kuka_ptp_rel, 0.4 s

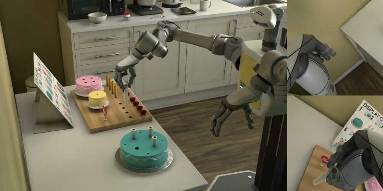R joints 84 59 -68 115 62 -82 77, 682 -155 214, 0 0 -100, 100 -2 0, 11, tips 16 35 134, 26 61 135, 6 63 135, -11 46 60. L joints 82 119 -64 103 -71 69 -172, 463 500 344, 0 0 -100, -100 0 0, 104, tips 9 10 133, 25 -112 135, 6 -113 135, -11 -113 131. Torso joints 582. Base. Camera 956 1390 947, -20 -87 -45, -97 23 -1

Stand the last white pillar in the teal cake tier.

R: PTP_REL {A1 5.50, A2 -11.41, A3 -1.25, A4 -5.97, A5 0.36, A6 -4.45, A7 4.78}
R: GRIP(0.0)
R: SET_thumb({thumb_x 0.0, thumb_y 0.0, thumb_z -0.9})
L: PTP_REL {A1 0.01, A2 0.01, A3 0.03, A4 0.09, A5 -0.04, A6 0.00, A7 0.08}
